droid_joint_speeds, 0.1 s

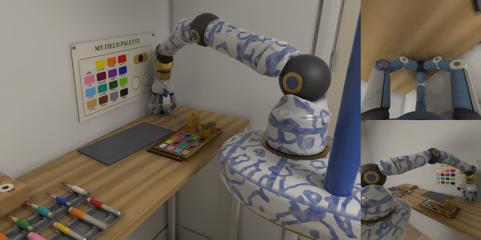R joints 16 70 -21 49 24 60 -47, 649 -264 6, 7 -1 -100, 98 21 7, 15, tips 0 -16 132, 14 7 132, -13 8 131. Torso joints 531. Base. Camera -77 761 474, 49 -79 -37, -85 -53 1

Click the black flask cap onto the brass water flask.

[-0.01, -0.12, -0.01, 0.04, -0.02, 0.07, 0.01, 1.00, 0.000, 0.000, 0.000, 0.000, 0.000, 0.000, 0.000, 0.000, 0.000, 0.000, 0.000, 0.000, 0.00]
